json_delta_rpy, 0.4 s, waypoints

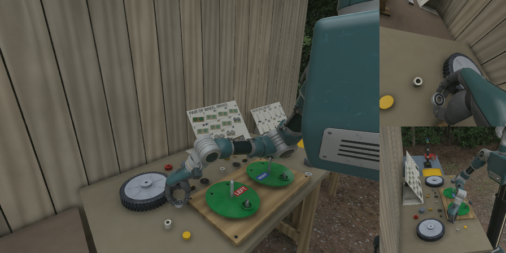R 453 13 56, 0 1 -100, 91 40 0, 24, tips 15 25 124, 24 65 126, 6 63 125, -10 40 61, -21 40 55. Base. Camera 96 419 501, 55 -77 -31, -82 -57 -5

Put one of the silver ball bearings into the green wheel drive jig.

{"arm": {"position": {"x": -20.5, "y": -7.5, "z": 85.4}, "rotation": {"roll": -0.5, "pitch": 0.3, "yaw": -7.0}, "grip": 0.10, "thumb": {"thumb_x": 1.1, "thumb_y": 14.8, "thumb_z": -3.6}, "index": {"index_x": -1.2, "index_y": -9.0, "index_z": -2.4}, "middle": {"middle_x": 0.0, "middle_y": -6.0, "middle_z": -2.2}, "ring": {"ring_x": 0.0, "ring_y": 0.4, "ring_z": -3.6}, "little": {"little_x": -0.2, "little_y": 0.3, "little_z": -2.3}}}
